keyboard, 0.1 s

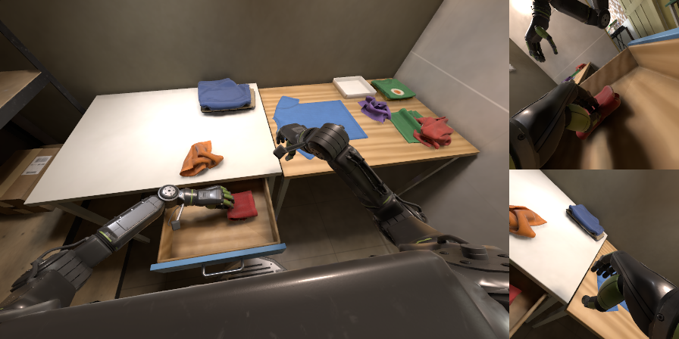R 101 438 392, -6 98 20, -31 -21 93, 53, tips 15 13 125, 21 81 125, 4 81 125, -12 82 122, -27 84 110. L -107 649 271, 50 86 7, -85 51 -12, 2, tips 17 -43 122, 22 -61 126, 4 -59 126, -13 -53 122, -28 -55 109. Base. Head -8 55. Camera 1374, 0 82 57, 100 0 0

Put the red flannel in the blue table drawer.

L> a4 f3 s1 x2
